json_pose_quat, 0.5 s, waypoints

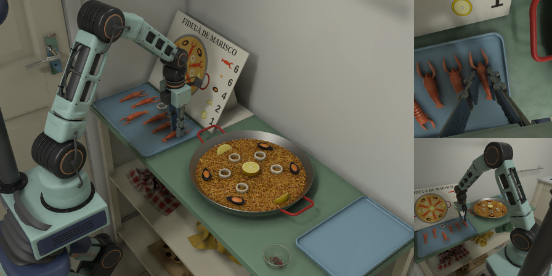R 483 128 807, 1 1 -100, 5 -100 0, 18. Base. Camera -302 -1101 1898, 47 63 -61, 80 -59 0
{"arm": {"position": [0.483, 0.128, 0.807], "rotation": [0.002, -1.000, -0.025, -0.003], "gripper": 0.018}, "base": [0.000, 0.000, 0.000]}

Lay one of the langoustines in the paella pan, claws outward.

{"arm": {"position": [0.501, 0.094, 0.869], "rotation": [0.000, -1.000, -0.021, -0.003], "gripper": 0.013}}
